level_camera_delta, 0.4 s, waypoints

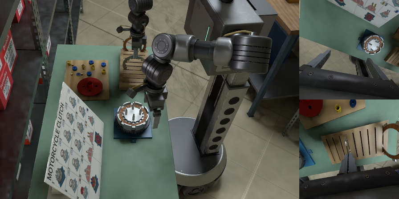R 26 1018 1201, 0 100 -3, -4 3 100, 2. L 84 859 710, 0 100 0, -23 0 97, 110. Camera 1151, 7 74 67, 100 -9 0

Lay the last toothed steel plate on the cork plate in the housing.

R500490500499500499499 L501500499500499500500
